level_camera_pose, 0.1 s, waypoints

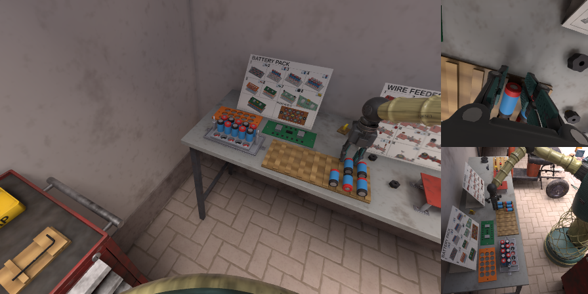R 546 633 609, -2 100 -5, 90 -1 -44, 36. Base. Camera 667, 0 69 73, 100 0 0
R636658402498600495590499456036 B500500500

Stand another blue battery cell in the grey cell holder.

R637658402
